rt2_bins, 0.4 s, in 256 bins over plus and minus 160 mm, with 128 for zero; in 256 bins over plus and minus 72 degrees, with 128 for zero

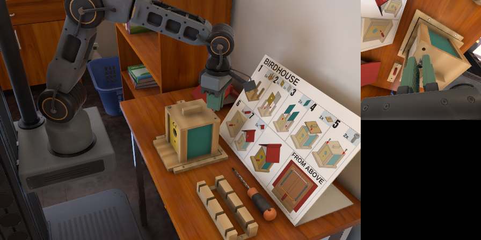R 477 -231 187, -1 0 -100, -80 -61 0, 10. Base. Camera 82 -908 678, 32 75 -58, 92 -39 0

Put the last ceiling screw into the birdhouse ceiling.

0 127 122 121 128 128 133 255 128 128 128
